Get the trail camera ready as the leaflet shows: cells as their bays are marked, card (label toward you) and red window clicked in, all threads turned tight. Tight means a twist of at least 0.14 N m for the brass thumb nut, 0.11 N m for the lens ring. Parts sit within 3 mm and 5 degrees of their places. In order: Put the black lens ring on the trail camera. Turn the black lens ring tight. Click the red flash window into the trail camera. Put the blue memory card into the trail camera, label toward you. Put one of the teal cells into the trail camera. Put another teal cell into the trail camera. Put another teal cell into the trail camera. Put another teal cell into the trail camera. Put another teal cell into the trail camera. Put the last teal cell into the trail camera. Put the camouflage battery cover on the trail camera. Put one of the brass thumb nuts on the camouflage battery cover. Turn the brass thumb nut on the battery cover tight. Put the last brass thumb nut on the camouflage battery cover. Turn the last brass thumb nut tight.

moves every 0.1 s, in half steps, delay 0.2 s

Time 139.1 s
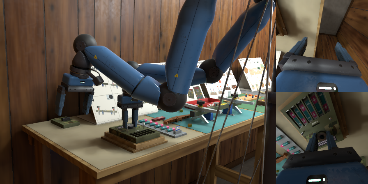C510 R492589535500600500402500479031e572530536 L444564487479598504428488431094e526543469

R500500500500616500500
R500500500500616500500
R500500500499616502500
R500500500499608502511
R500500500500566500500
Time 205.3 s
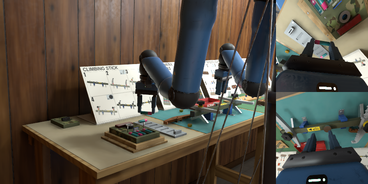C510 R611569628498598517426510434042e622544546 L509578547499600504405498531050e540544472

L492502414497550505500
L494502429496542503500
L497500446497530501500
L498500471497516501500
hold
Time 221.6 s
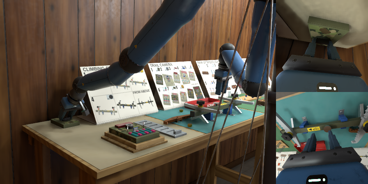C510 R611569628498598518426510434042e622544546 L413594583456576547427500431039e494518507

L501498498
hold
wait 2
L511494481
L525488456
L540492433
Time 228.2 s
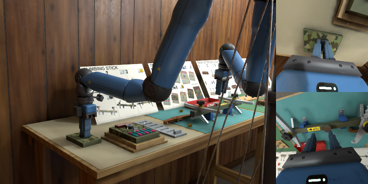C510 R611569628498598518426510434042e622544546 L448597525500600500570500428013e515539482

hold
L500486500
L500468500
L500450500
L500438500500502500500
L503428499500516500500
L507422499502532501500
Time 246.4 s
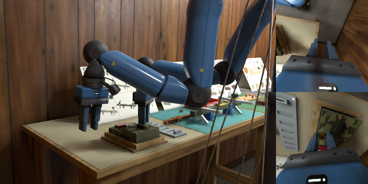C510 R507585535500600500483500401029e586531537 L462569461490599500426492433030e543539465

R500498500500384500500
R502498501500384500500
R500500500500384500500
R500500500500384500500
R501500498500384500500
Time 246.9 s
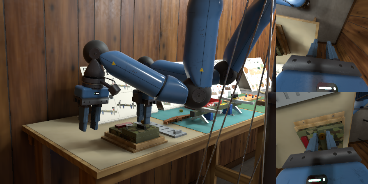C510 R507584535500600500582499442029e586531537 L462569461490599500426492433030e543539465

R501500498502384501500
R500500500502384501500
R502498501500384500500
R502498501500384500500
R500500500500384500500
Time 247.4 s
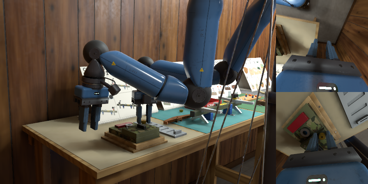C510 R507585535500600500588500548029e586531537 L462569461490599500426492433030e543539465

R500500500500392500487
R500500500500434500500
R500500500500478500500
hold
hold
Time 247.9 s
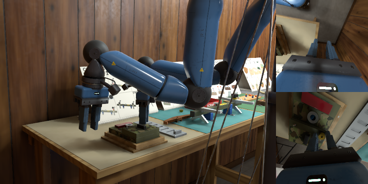C510 R507585535500600500521500598029e586531537 L462569461490599500427492433030e543539465

R500498500500500500494
hold
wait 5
R500498500500550500500
R500498500500600500500
R500498500500614500500
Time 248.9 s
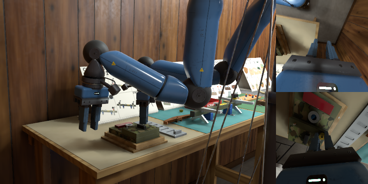C510 R507585535500600500526500597020e586531537 L462569461490599500426492433030e543539465

R499498502499616502500
R499498502499616502500
R500498500500616500500
R500498500500616500500
R500498500500616500500
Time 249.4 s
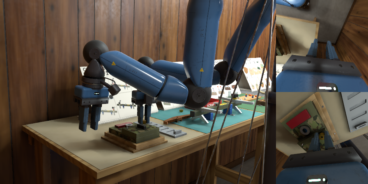C510 R507585535500600500598500520020e586531537 L462569461490599500427492433030e543539465

R502498501500616500500
R502498501500616500500
R500498500500616500500
R500498500500616500500
R500498500500616500500
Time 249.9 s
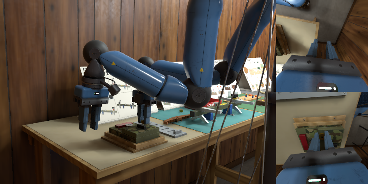C510 R507585535500600500561500421020e586531537 L462569461490599500426492433030e543539465

R500498500500616500500
R500498500500616500500
R500498500500616500500
R500498500500616500500
R500498500500618500500
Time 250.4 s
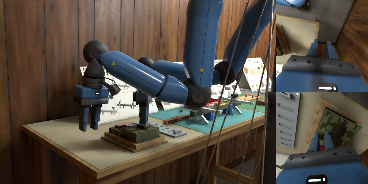C510 R507585535500600500455500411020e586531537 L462569461490599500426492433030e543539465

R500498500499618502500
R500498500499616502500
R500498500500616500500
R500498500500616500500
R500498500500616500500
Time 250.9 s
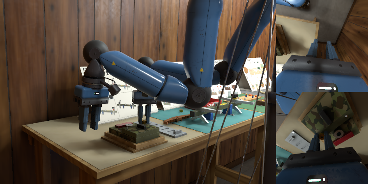C510 R507585535500600500400500502020e586531537 L462569461490599500427492433030e543539465

R500498500500616500500
R500498500500616500500
R500498500500608500510
R500498500500566500500
R500498500500522500500
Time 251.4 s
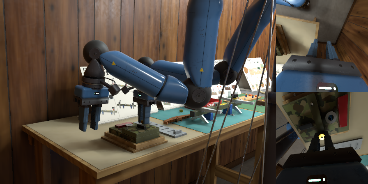C510 R507585535500600500458500591020e586531537 L462569461490599500426492433030e543539465

hold
hold
hold
R500500500500492500500
R500500500500450500500
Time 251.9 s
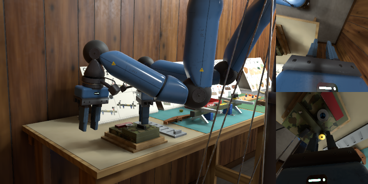C510 R507584535500600500476500597030e586531537 L462569461490599500427492433030e543539465

R500500500500406500500
R502500501500388500500
R502498501500384500500
R500498500500384500500
R500500500500384500500
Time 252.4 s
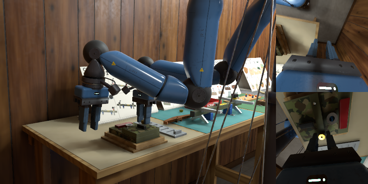C510 R507585535500600500419500558030e586531537 L462569461490599500426492433030e543539465

R500500500500384500500
R501500498500384500500
R501500498500384500500
R500500500500384500500
R500498500500384500500
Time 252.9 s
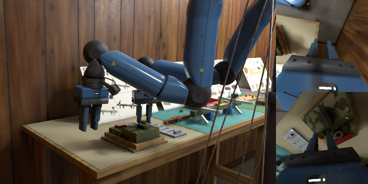C510 R507585535500600500412500452030e586531537 L462569461490599500426492433030e543539465

R500498500500384500500
R500500500500384500500
R500500500500384500500
R500500500500384500500
R502500501502384501500
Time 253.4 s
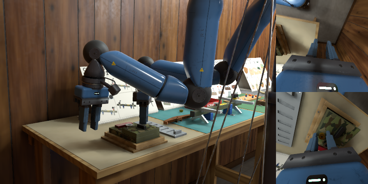C510 R507585535500600500505500400030e586531537 L462569461490599500426492433030e543539465

R502500501502384501500
R500498500500384500500
R500498500500384500500
R500500500500384500500
R500500500500384500500
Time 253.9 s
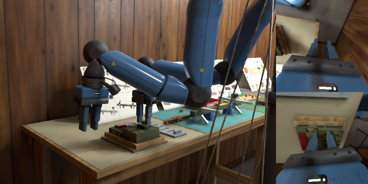C510 R507584535500600500592500462030e586531537 L462569461490599500427492433030e543539465

R500500500500384500500
R500500500500384500500
R500498500500384500500
R500498500500384500500
R500500500499392502486
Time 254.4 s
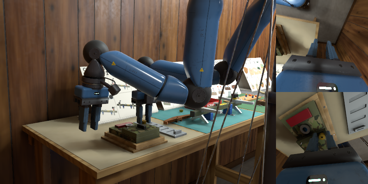C510 R507585535501600500575500566030e586531537 L462569461490599500426492433030e543539465

R501500498499434502500
R502500501500478500500
hold
R500500500
hold
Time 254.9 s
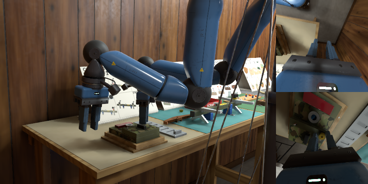C510 R507585536500600500521500598027e586531537 L462569461490599500426492433030e543539465

hold
R500500500502500501494
hold
hold
R500500500500500500500
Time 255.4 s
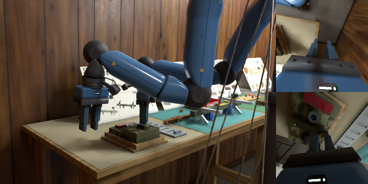C510 R507585535500600500521500598020e586531537 L462569461490599500426492433030e543539465

R500500500500508500500
R500500500500550500500
R500500500500594500500
R500500500500612500500
R500500500500616500500
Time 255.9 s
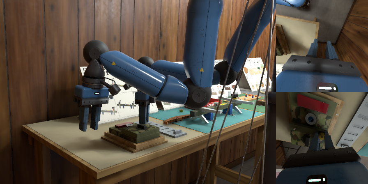C510 R507585535500600500555500583020e586531537 L462569461490599500426492433030e543539465

R500500500500616500500
R500500500500616500500
R500500500500616500500
R500500500500616500500
R500500500500616500500
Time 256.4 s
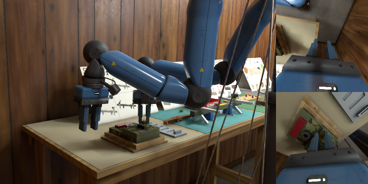C510 R507585535500600500599500486020e586531537 L462569461490599500426492433030e543539465

R498500499500616500500
R498500499500616500500
R500500500500616500500
R500500500500616500500
R500500500500616500500
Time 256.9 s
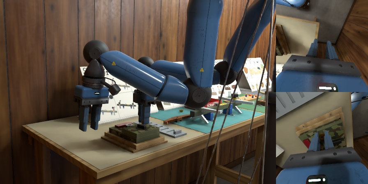C510 R507585535500600500531500405020e586531537 L462569461490599500426492433030e543539465

R500500500500616500500
R500500500500616500500
R500500500500616500500
R500500500500616500500
R500500500500616500500
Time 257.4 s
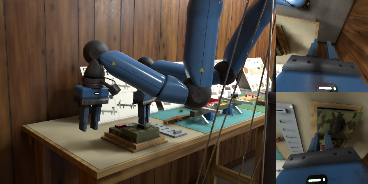C510 R507585535501600500428500431020e586531537 L462569461490599500427492433030e543539465

R500500500500616500500
R500500500500616500500
R500500500500616500500
R500500500500616500500
R500500500500616500500
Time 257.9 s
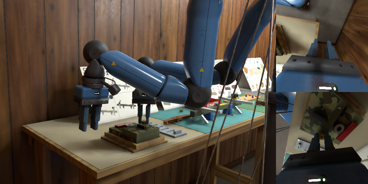C510 R507585535500600500406500535020e586531537 L462569461490599500427492433030e543539465

R500500500500616500500
R500500500500608500510
R500500500500568500509
hold
hold
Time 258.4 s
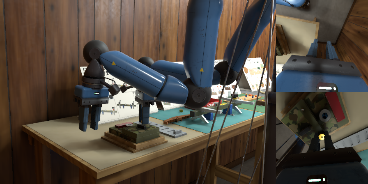C510 R507585535500600500475500597021e587531537 L462569461490599500427492433030e543539465

R500498500500492500500
R500498500500450500500
R500498500500406500500
R500500500500388500500
R500500500500384500500
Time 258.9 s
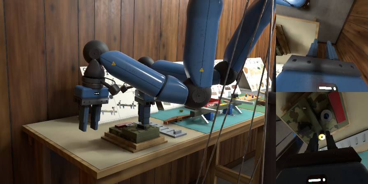C510 R507585535500600500442500581029e586531537 L462569461490599500426492433030e543539465

R500500500500384500500
R500500500500384500500
R500500500500384500500
R502500501500384500500
R502498501500384500500
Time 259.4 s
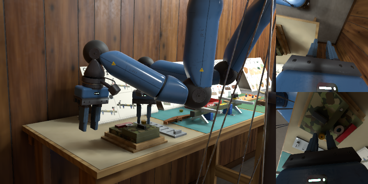C510 R507585535500600500401500483029e586531537 L462569461490599500426492433030e543539465

R500498500500384500500
R500500500500384500500
R500500500500384500500
R500500500500384500500
R500500500500384500500
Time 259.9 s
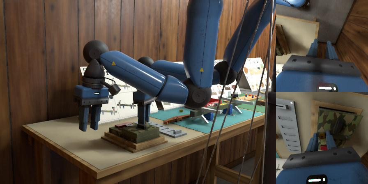C510 R507585535500600500472500404029e586531537 L462569461490599500426492433030e543539465

R500500500500384500500
R500500500500384500500
R501500498502384501500
R501498498502384501500
R502498501500384500500
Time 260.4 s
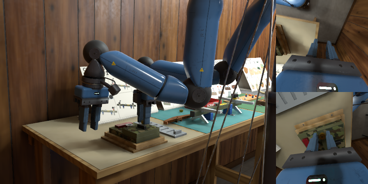C510 R507585535500600500575500433029e586531537 L462569461490599500426492433030e543539465

R500500500500384500500
R500500500500384500500
R500500500500384500500
R500500500500384500500
R500500500500384500500
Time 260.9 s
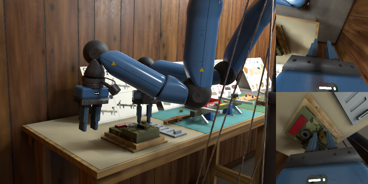C510 R507585535500600500592500538029e586531537 L462569461490599500426492433030e543539465

R500498500500384500500
R500498500500392500487
R500500500500434500500
R500500500500478500500
hold
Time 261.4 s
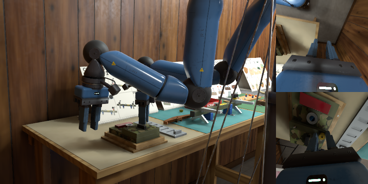C510 R507585535500600500522500597029e586531537 L462569461490599500427492433030e543539465

hold
hold
R502500501500500500494
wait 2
R500500500500550500500
R500500500500600500500
R500500500500614500500
R500500500500616500500
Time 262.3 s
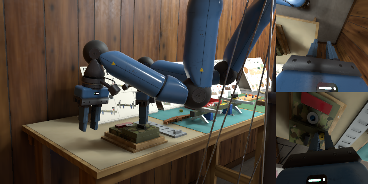C510 R507585535500600500546500589020e586531537 L462569461490599500426492433030e543539465

R500500500500616500500
R500500500500616500500
R500500500500616500500
R500500500500616500500
R500500500500616500500
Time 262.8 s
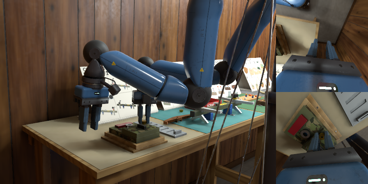C510 R507585536500600500600500498020e586531537 L462569461490599500426492433030e543539465

R498500499500616500500
R498500499500616500500
R498500499500618500500
R498500499500616500500
R498500499500616500500
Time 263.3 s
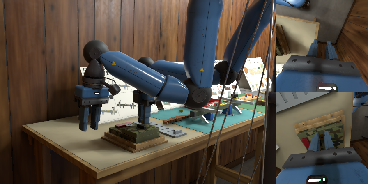C510 R507585535500600500541500409020e586531537 L463569461490599500427492433030e543539465

R497500501500616500500
R499500502500616500500
R499500502500616500500
R499500502500616500500
R499500502502616501500
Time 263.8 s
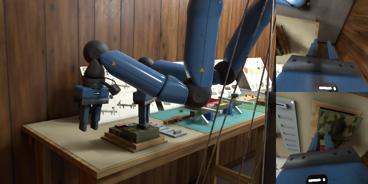C510 R507585535501600500436500423020e586531537 L462569461490599500427492433030e543539465

R499500502502616501500
R499500502500616500500
R499500502500616500500
R499500502500618500500
R501500503500616500500
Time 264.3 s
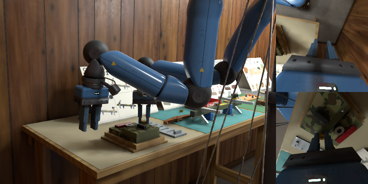C510 R507585535500600500403500524020e586531537 L462569461490599500427492433030e543539465

R501500503500616500500
R501500503500608500510
R502500501500566500509
R502498501500522500500
hold
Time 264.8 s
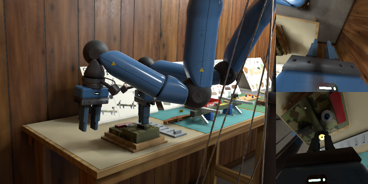C510 R507585535500600500472500596020e587531537 L462569461490599500427492433030e543539465

hold
R500500500
R500500500500492500500
R500500500500454500500
R500500500500414500500
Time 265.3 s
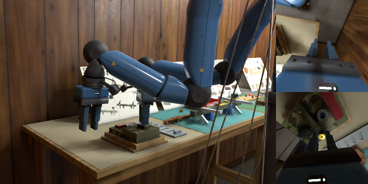C510 R507585536500600500475500597029e587531537 L462569461490599500426492433030e543539465

R500500500500398500500
R500498500500394500500
R500498500502394501500
R500500500502394501500
R501500498500394500500
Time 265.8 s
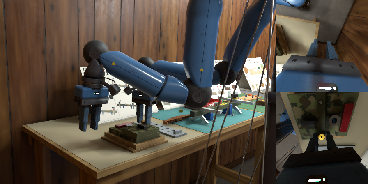C510 R507585536500600500411500545029e587531537 L462569461490599500426492433030e543539465

R501500498500394500500
R500500500500394500500
R500500500500394500500
R500498500500396500500
R500498500500396500500
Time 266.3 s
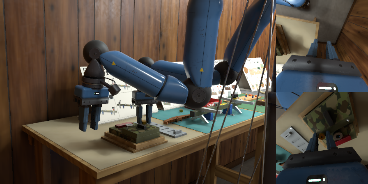C510 R507585535500600500415500447029e587531537 L462569461490599500426492433030e543539465

R500500500500394500500
R500500500500394500500
R500500500502394501500
R502500501502402501471
R502500501500440500500
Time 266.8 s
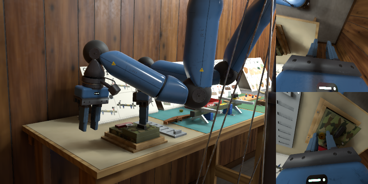C510 R507585535500600499500499400029e587531537 L462569461490599500426492433030e543539465

R500498500500480500500
hold
hold
R500498500500500500500
hold
hold
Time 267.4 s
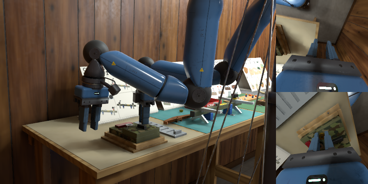C510 R507585535500600500537500407020e587531537 L462569461490599500426492433030e543539465

R500498500500542500500
R500498500500584500500
R500498500500596500500
R500498500500596500500
R500498500500596500500
R500498500500598500500
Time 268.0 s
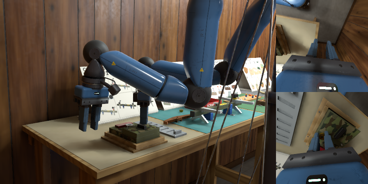C510 R507585535500600500469500405020e587531537 L462569461490599500426492433030e543539465

R500498500500598500500
R498498499498596499500
R498498499498596499500
R500498500500596500500
R500498500500592500500
